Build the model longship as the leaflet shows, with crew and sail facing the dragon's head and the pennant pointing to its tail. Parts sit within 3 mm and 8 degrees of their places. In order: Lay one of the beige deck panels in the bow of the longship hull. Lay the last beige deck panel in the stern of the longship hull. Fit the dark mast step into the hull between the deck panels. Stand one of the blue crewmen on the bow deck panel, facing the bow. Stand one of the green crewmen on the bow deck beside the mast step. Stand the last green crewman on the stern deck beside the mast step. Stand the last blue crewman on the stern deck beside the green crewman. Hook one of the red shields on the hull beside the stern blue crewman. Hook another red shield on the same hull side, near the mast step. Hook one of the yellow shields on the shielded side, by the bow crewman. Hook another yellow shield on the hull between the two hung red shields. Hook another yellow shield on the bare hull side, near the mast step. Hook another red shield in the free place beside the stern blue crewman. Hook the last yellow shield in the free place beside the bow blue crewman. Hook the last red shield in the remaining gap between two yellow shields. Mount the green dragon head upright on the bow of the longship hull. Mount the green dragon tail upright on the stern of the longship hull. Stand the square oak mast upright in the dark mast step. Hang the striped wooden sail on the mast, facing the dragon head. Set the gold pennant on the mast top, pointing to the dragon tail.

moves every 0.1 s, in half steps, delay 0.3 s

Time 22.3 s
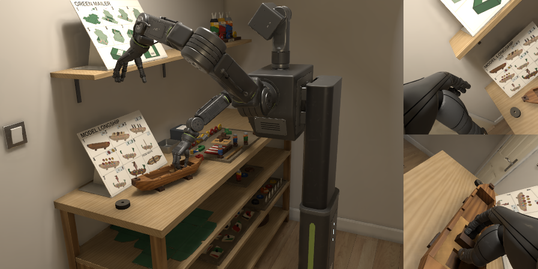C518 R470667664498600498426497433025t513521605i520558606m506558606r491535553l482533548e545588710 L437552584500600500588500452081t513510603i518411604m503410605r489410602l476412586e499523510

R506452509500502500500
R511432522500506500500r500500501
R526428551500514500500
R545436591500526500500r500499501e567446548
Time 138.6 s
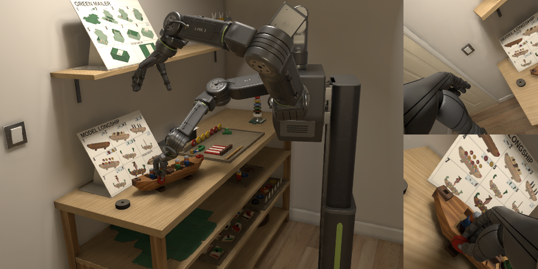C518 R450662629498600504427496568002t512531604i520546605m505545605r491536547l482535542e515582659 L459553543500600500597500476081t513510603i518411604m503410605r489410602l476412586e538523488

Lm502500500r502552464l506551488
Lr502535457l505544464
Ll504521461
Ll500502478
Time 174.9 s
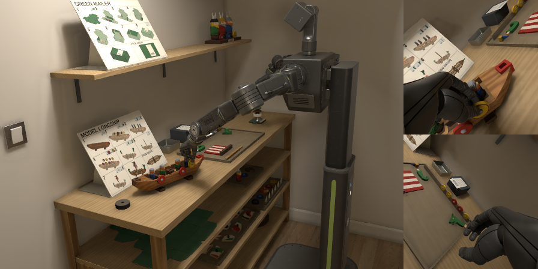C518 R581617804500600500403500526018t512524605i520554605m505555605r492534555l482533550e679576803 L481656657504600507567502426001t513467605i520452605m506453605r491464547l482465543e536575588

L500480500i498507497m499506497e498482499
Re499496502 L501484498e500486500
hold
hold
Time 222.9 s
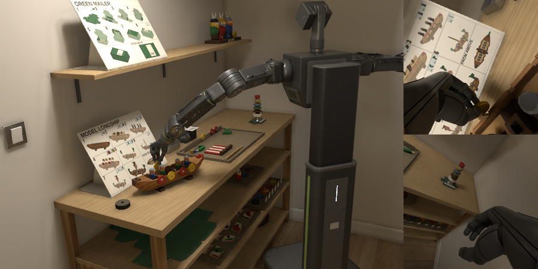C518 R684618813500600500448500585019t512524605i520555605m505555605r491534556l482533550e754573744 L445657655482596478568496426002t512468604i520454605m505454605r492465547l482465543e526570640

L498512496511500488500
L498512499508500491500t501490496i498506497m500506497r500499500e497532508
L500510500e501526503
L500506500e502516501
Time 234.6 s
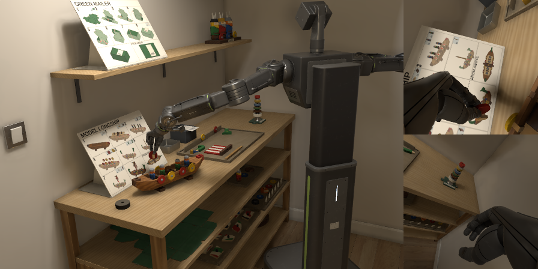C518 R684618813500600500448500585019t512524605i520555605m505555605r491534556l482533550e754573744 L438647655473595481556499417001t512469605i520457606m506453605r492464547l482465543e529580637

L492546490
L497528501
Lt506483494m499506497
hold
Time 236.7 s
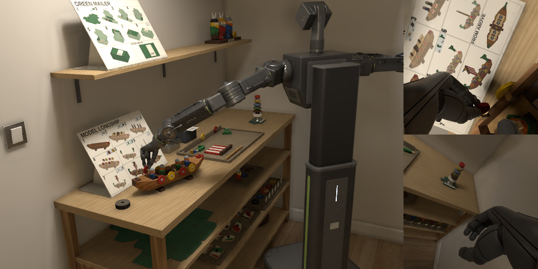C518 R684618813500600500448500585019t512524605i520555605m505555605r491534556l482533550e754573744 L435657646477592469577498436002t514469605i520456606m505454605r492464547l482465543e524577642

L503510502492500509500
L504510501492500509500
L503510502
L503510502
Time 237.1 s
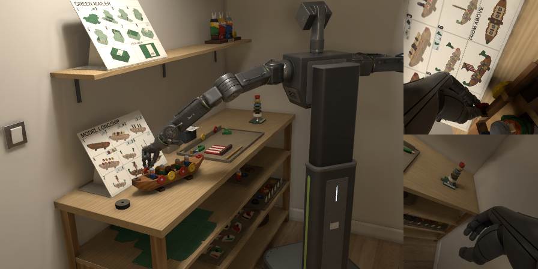C518 R684618813500600500448500585019t512524605i520555605m505555605r491534556l482533550e754573744 L435659646473590465578499438001t513469605i520456606m505454605r492464547l482465543e522573644

hold
hold
L502500501
L502500501501500498500
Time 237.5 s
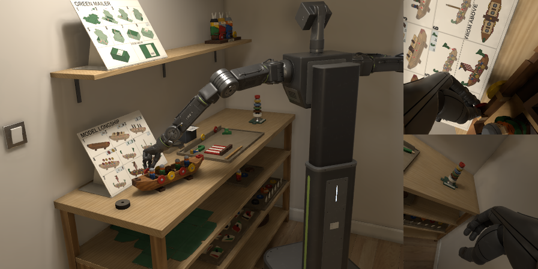C518 R684618813500600500448500585019t512524605i520555605m505555605r491534556l482533550e754573744 L435661647471588462578499438001t513469605i520456606m505454605r492464547l482465543e519571647

L497498501508500491500
L495500497516500484500
L496502492521498476500
L498504492524500475500
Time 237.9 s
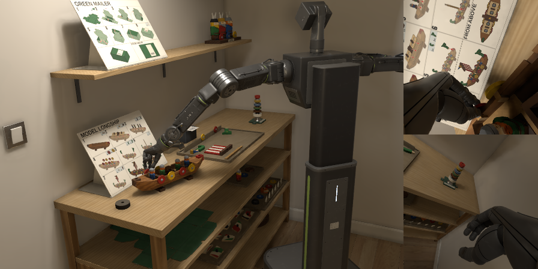C518 R684618813500600500448500585019t512524605i520555605m505555605r491534556l482533550e754573744 L435661647471588462578499438001t513469605i520456606m505454605r492464547l482465543e520573646

L498504496517500482500
hold
L500502500502500497500
hold
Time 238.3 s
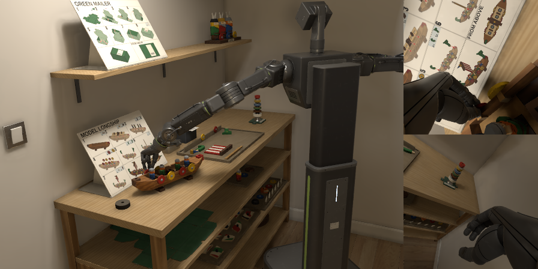C518 R685617813500600500448500585019t512524605i520555605m505555605r491534556l482533550e754573744 L435662646483595473578496438001t513469605i520456606m505454605r492464547l482465543e524586643

hold
hold
hold
Lt503487496i499504499m500503499
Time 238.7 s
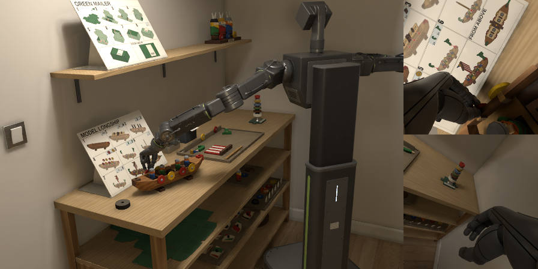C518 R685618813500600500448500585019t512524605i520555605m505555605r491534556l482533550e754573744 L435662646486596475578496438001t512469605i520456606m505454605r492464547l482465543e524587644

Lt501496499i500501500m500501500
Lt500501500i500499500m500499500
L500502500t500502500
Lt500502500i499498501m500498500
Lt501502500m500497500
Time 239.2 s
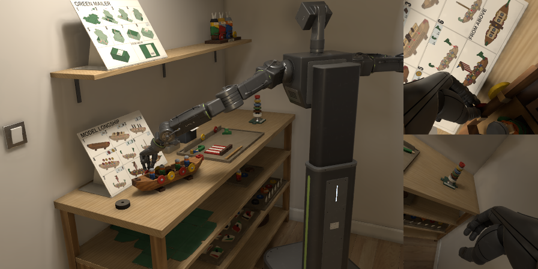C518 R685618813500600500448500585019t512524605i520555605m505555605r491534556l482533550e754573744 L435662646486596475578496438003t512470605i520455606m506453605r492464547l482465543e524587644

Lt501505500i500493500m500494500r500501501l500500501
Lt501509499i500487500m500492500r500501504l500501503
Li500490499m500495500r500501503
Li500496499m500499500r500501506l501501504
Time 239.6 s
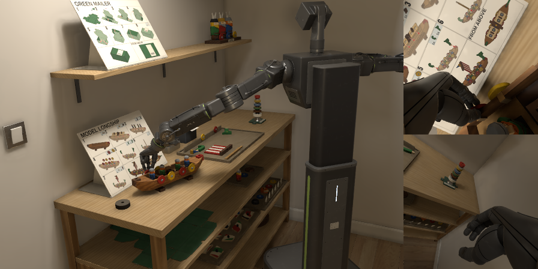C518 R685618813500600500448500585019t512524605i520555605m505555605r491534556l482533550e754573744 L435662646486596475578495438009t512472605i519453607m505449605r492464547l482465543e524587644

L502496501t500499500r500501504
L502482501t500497500r500501504l500501503
L503466502500502500500i500501500r500500502
L512452518500512500500
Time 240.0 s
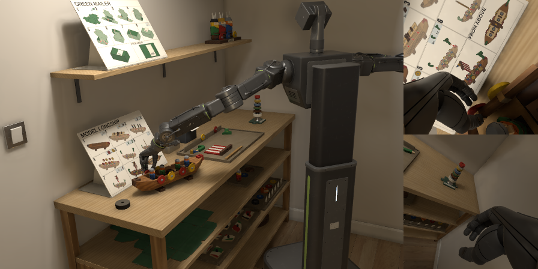C518 R684617813500600500448500585019t512524605i520555605m505555605r491534556l482533550e754573744 L434662646486596475578496438022t513479604i519444606m505445605r492466554l482467548e524587644

L522446542498528499500
L539452577496550499500
L554462609494568498500
L564474630494582498500
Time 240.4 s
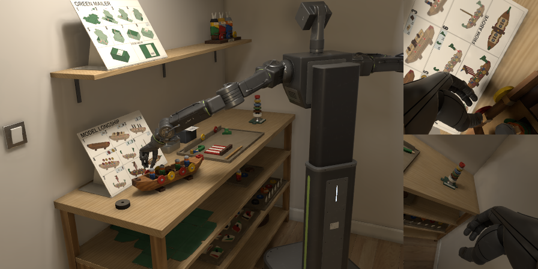C518 R684618813500600500448500585019t512524605i520555605m505555605r491534556l482533550e754573744 L436656649484596476574495433019t513476604i519445606m505445605r492466555l482467549e526582641

L568482642494588498500
L569488644496592499500
L569492644494592501500
L569492644494592501500
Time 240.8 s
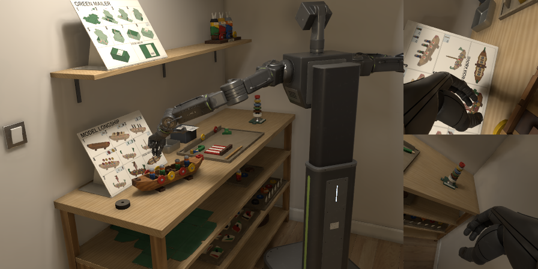C518 R684618813500600500448500585019t512524605i520555605m505555605r491534556l482533550e754573744 L445650669475595481538491408019t513476604i519445606m505445605r492466555l482467549e529579638

L569494644494592501500
L569496644494592501500
L569500644495592504500
L568500645495592504500
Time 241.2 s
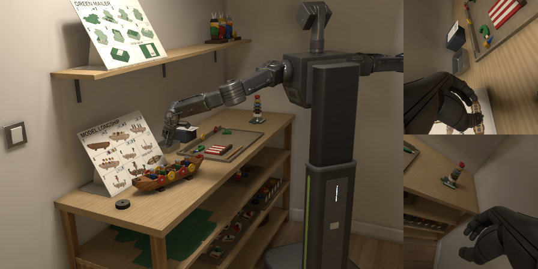C518 R684618813500600500448500585019t512524605i520555605m505555605r491534556l482533550e754573744 L457649695467594492485487402019t513476604i519445606m505445605r492466555l482467549e525580641

L568502642497592505500
L568502642497592505500
L567504640498592506500
L564504640500592507500
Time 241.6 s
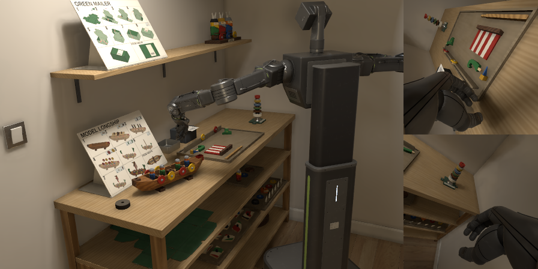C518 R684618813500600500448500585019t512524605i520555605m505555605r491534556l482533550e754573744 L468649720465593508436483425019t513476604i519445606m505445605r492466555l482467549e516580652

L564506637500590507500
L564510637501590506500
L563514635501588506500
Re498500499 L561518628503582507500e483494653
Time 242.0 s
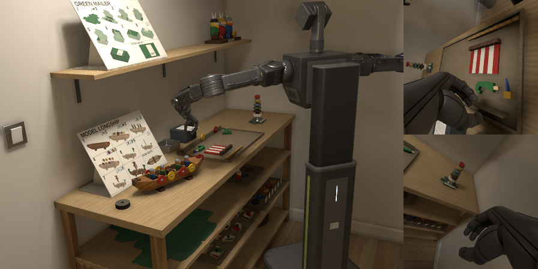C518 R684618813500600500448500585019t512524605i520555605m505555605r491534556l482533550e754573744 L480650745470592525407479470019t513476604i519445606m505445605r492466555l482467549e505576672

L554520616504574505500
L549526596505562503500
L538528576503550502500
L524532547503532502500
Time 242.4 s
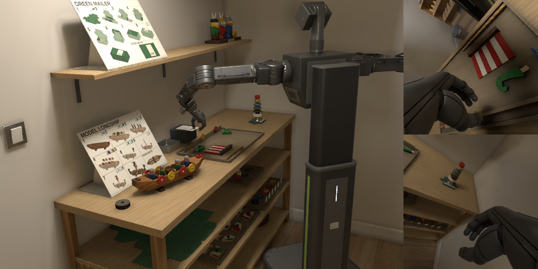C518 R684618814500600500448500585019t512524605i520555605m505555605r491534556l482533550e754573744 L490654769483591538405475518019t513476604i519445606m505445605r492466555l482467549e501573699

L511532522
L503524507502506501500
hold
hold
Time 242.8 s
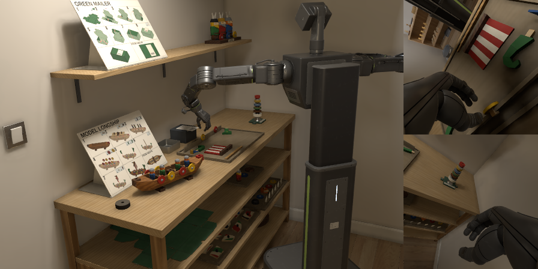C518 R684618814500600500448500585019t512524605i520555605m505555605r491534556l482533550e754573744 L496659779492590542412474539019t513476604i519445606m505445605r492466555l482467549e503576713

hold
hold
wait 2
L501498496
hold
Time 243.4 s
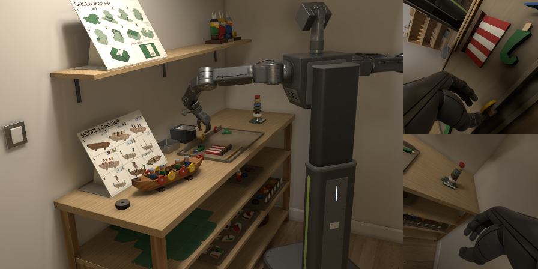C518 R684618813500600500448500585019t512524605i520555605m505555605r491534556l482533550e754573744 L496661780492590542412474540019t513476604i519445606m505445605r492466555l482467549e503577714

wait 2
L501514498500498500500t500501500i500499500m500499500
L501530498
L501538498
L499534497
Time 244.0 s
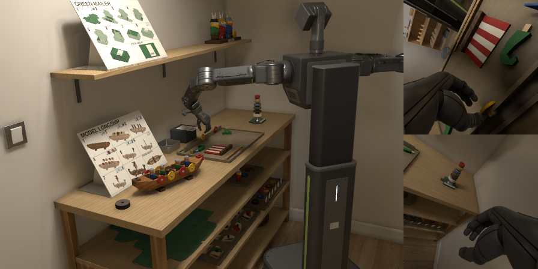C518 R684618813500600500448500585019t512524605i520555605m505555605r491534556l482533550e754573744 L496661779492590542412474540019t513476604i519445606m505445605r492466555l482467549e503577714

L499522497502500501500
hold
L502502497
hold
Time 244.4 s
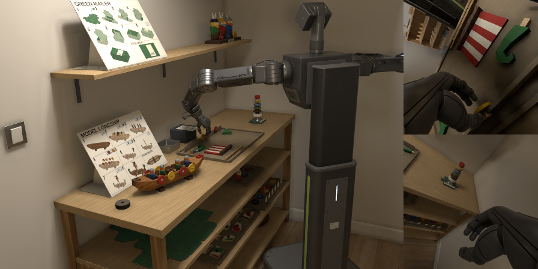C518 R684618813500600500448500585019t512524605i520555605m505555605r491534556l482533550e754573744 L495667779492590542412474539020t513477604i519444606m505445605r492466555l482467549e504580716

hold
Lt500498500i500504500m500503500
Lt500496500i500506500m500505500
Lt500496500i500506499
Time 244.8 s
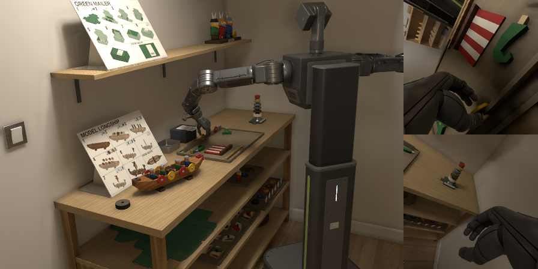C518 R684618813500600500448500585019t512524605i520555605m505555605r491534556l482533550e754573744 L495668779492590543412473539020t513477604i519444606m505445605r492466555l482467549e504581716

Lt500496500i500506499m500505500
Lt500501500i500505500m500505500
Lm500505500
Li500505500m500505500
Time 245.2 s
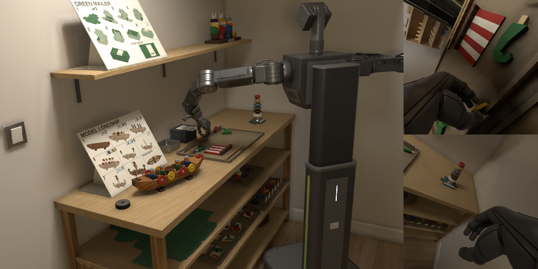C518 R684618813500600500448500585019t512524605i520555605m505555605r491534556l482533550e754573744 L495668779492590543412473539011t513474604i520451605m506450605r492466555l482467549e504581716

Li500505500m500505500
Lt500494499i500502499m500501499
Lt500497500i500502500m500502500
Lt500499500i500503499
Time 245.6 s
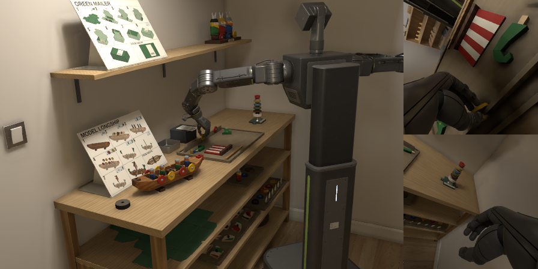C518 R684618813500600500448500585019t512524605i520555605m505555605r491534556l482533550e754573744 L495668779492590543412473539007t513475604i520456606m506456605r492466555l482467549e504581716

Lt500495499i499504499m499503499r500500499
Lt501490497i498507497m499505497r500500497l501499498
Lt501487496m499505497
L501496498
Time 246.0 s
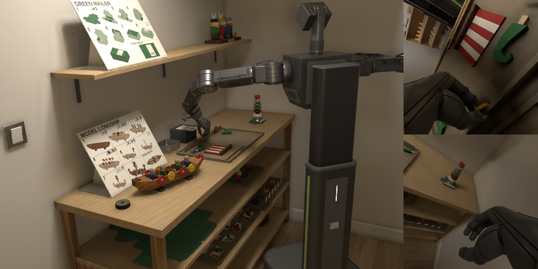C518 R684618813500600500448500585019t512524605i520555605m505555605r491534556l482533550e754573744 L495668779492590543412473539004t513475605i520458606m505457605r492466555l482467549e504581716

L500484500r500500498l500500498
L498466499r500500498
L496442492499496502500r500500498l500500498
L488426482494488506500
